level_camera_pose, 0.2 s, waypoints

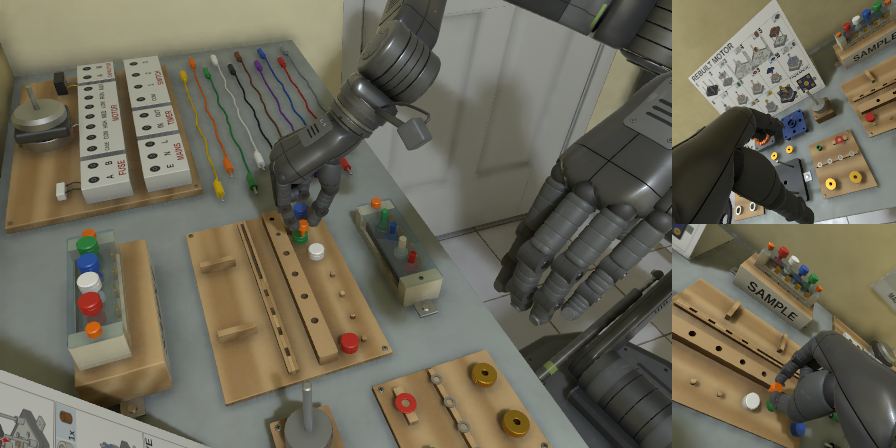R -34 453 506, -7 100 -3, -95 -7 -30, 3, tips 15 33 125, 17 57 126, 6 44 65, -10 41 58, -21 40 53. L 178 277 275, 0 100 0, 86 0 51, 96, tips 15 12 123, 21 -106 124, 4 -106 125, -13 -107 122, -28 -104 102. Camera 517, 1 67 74, 100 -2 0
R491613376493600497405493470003t500500500i500500500m500500500r500500500l500500500 L545569319500600500586500551096t500500500i500500500m500500500r500500500l500500500

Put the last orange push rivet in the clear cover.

R503611370493600498405493470000t501509498i500493498r499501499l500501499
